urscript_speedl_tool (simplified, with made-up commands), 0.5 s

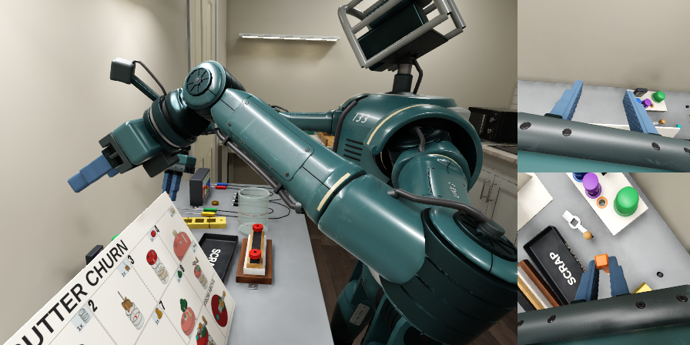R -242 333 859, -14 94 -32, -88 2 47, 16. L -221 140 434, -81 57 15, 19 1 98, 61. Base. Camera 499, 1 28 96, 100 -4 0

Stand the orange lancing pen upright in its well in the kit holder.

right: speedl(in_tool([0.195, 0.015, 0.109, -0.15, 0.64, 0.19]), a=5)
right: rq_move(232)
left: speedl(in_tool([0.000, 0.000, 0.000, 0.00, 0.00, 0.00]), a=5)
left: rq_move(114)
set_base([0.000, 0.000, 0.000])
